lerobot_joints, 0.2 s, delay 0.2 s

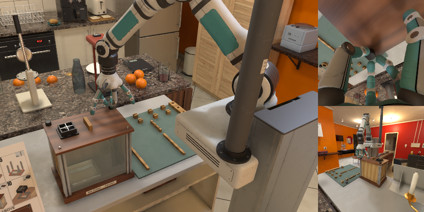R joints -28 39 98 0 44 30, 555 265 284, 0 -1 -100, 100 -3 0, 21, tips 0 -18 145, 90 -29 144, 12 13 145, -11 16 145, -90 -29 144. Torso joints 984. Base. Camera -428 679 935, 70 -47 -53, -53 -84 5
{"j1.pos": -28.1, "j2.pos": 38.7, "j3.pos": 97.7, "j4.pos": -0.4, "j5.pos": 43.8, "j6.pos": 30.2, "grip.pos": 13, "thumb_x.pos": 0.0, "thumb_y.pos": -18.1, "thumb_z.pos": 144.8, "index_x.pos": 90.1, "index_y.pos": -29.2, "index_z.pos": 144.2, "middle_x.pos": 12.3, "middle_y.pos": 13.4, "middle_z.pos": 145.0, "ring_x.pos": -11.3, "ring_y.pos": 16.1, "ring_z.pos": 145.0, "little_x.pos": -90.0, "little_y.pos": -29.1, "little_z.pos": 144.3, "t1.pos": 984.1, "forward.pos": 0.0, "left.pos": 0.0, "turn_left.pos": 0.0}

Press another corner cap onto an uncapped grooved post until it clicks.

{"j1.pos": -24.1, "j2.pos": 33.6, "j3.pos": 102.1, "j4.pos": -0.4, "j5.pos": 44.4, "j6.pos": 26.2, "grip.pos": 16, "thumb_x.pos": 0.0, "thumb_y.pos": -21.4, "thumb_z.pos": 145.7, "index_x.pos": 104.2, "index_y.pos": -33.5, "index_z.pos": 135.7, "middle_x.pos": 12.6, "middle_y.pos": 16.8, "middle_z.pos": 146.1, "ring_x.pos": -11.3, "ring_y.pos": 17.1, "ring_z.pos": 145.0, "little_x.pos": -104.1, "little_y.pos": -34.4, "little_z.pos": 135.8, "t1.pos": 984.5, "forward.pos": 0.0, "left.pos": 0.0, "turn_left.pos": 0.0}
